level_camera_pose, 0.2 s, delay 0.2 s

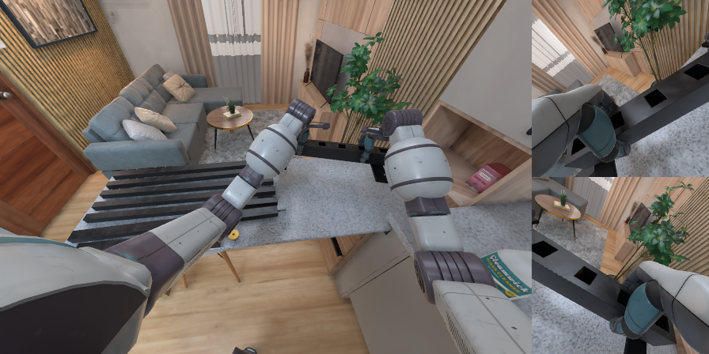R 443 515 641, 1 100 -1, 21 1 98, 50, tips 22 25 153, 30 95 155, 6 96 155. L 165 517 697, 1 100 0, -19 0 -98, 49, tips 21 -25 153, 29 -95 155, 7 -95 155. Base. Head 20 46. Camera 1513, 0 72 69, 100 0 0
R611629410501600499521501598050t500500500i500500500m500500500 L541629424501600500481500402049t500500500i500500500m500500500 B500500500 E500500

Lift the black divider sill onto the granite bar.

R625632406500600499504501600035t504539488i500474494m500486496 L554633408500600500498500400035t502461488i500527494m500514496
